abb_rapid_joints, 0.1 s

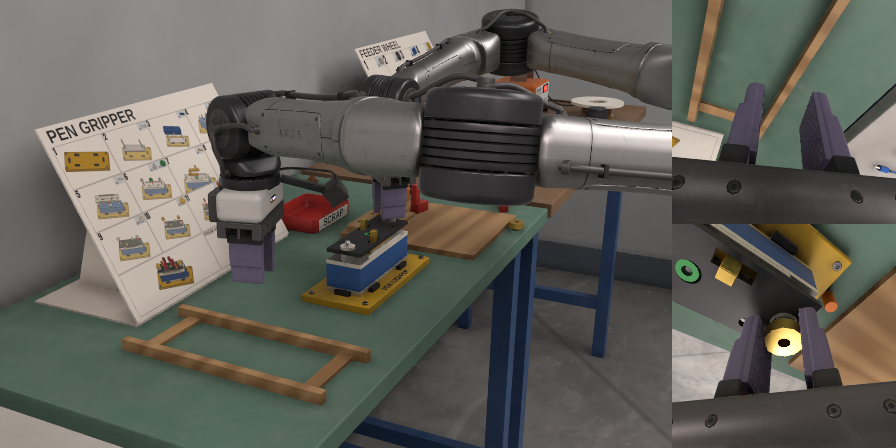R joints 99 40 -105 103 94 -80 -146, 523 -185 101, 0 0 -100, 46 -89 0, 25. L joints 99 28 -104 71 101 -84 39, 644 187 138, 0 0 -100, 5 100 0, 31. Torso joints 286. Base. Camera 379 1118 518, 16 -93 -32, -99 -17 0
T_ROB_R: MoveAbsJ [98.7,39.9,-105.0,102.9,94.5,-79.6,-145.6], vmax, fine, tool0;
T_ROB_R: g_MoveTo 25.1;
T_ROB_L: MoveAbsJ [99.3,27.6,-104.1,71.2,100.9,-83.6,39.1], vmax, fine, tool0;
T_ROB_L: g_MoveTo 30.7;
Set_torso [285.8];
Set_base [0.0,0.0,0.0];

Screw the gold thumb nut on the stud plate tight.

T_ROB_R: MoveAbsJ [98.4,40.0,-104.8,102.9,94.4,-79.7,-128.7], vmax, fine, tool0;
T_ROB_R: g_MoveTo 17.1;
Set_base [0.0,0.1,0.0];
